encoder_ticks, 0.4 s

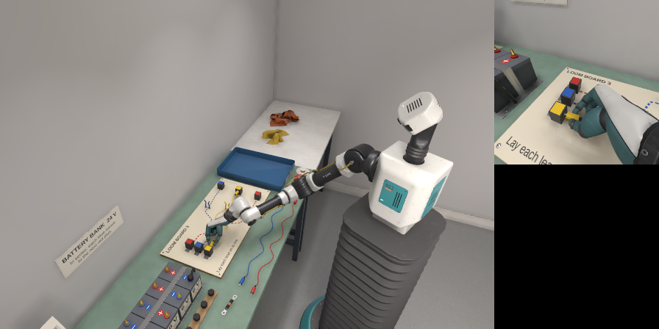R joints 5 40 75 23 -39 70, 502 -554 46, 47 28 -84, 51 -86 0, 2, tips 14 35 124, 16 59 125, 7 45 63, -10 43 56, -22 42 51. Torso joints 447. Base. Camera 1010 301 1200, -53 -62 -58, -76 65 -1
2110,2503,2907,2306,1609,2846,2,14,35,124,16,59,125,7,45,63,-10,43,56,-22,42,51,447,0,0,2048

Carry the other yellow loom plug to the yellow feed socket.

2112,2466,2922,2168,1563,2992,0,17,51,118,18,44,120,7,44,63,-11,43,55,-22,42,51,447,0,0,2048
